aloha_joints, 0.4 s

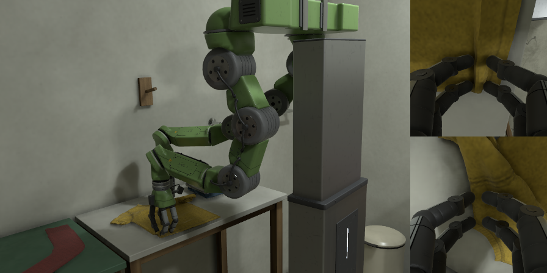R joints -25 37 10 41 147 107 37, 575 41 31, -1 0 -100, -70 71 1, 7, tips 19 -11 146, 18 12 147, -18 12 146, -18 -12 146. L joints 8 -28 35 93 44 -125 30, 365 238 15, 0 0 -100, -99 11 0, 13, tips 18 16 145, 18 -14 145, -18 -15 145, -18 14 145. Torso joints 771. Base. Camera -606 999 579, 69 -70 -20, -72 -70 -4
[0.141, -0.480, 0.607, 1.631, 0.769, -2.185, 0.520, 0.11, 0.018, 0.016, 0.145, 0.018, -0.014, 0.145, -0.018, -0.015, 0.145, -0.018, 0.014, 0.145, -0.445, 0.640, 0.178, 0.708, 2.559, 1.861, 0.649, 0.06, 0.019, -0.011, 0.146, 0.018, 0.012, 0.147, -0.018, 0.012, 0.146, -0.018, -0.012, 0.146, 0.771, 0.000, 0.000, 0.000]

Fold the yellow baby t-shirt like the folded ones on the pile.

[0.142, -0.479, 0.604, 1.629, 0.767, -2.182, 0.518, 0.13, 0.018, 0.017, 0.146, 0.018, -0.015, 0.146, -0.018, -0.016, 0.146, -0.018, 0.016, 0.146, -0.445, 0.665, 0.148, 0.683, 2.576, 1.814, 0.678, 0.06, 0.019, -0.012, 0.147, 0.018, 0.012, 0.147, -0.018, 0.012, 0.146, -0.018, -0.012, 0.146, 0.771, 0.000, 0.000, 0.000]
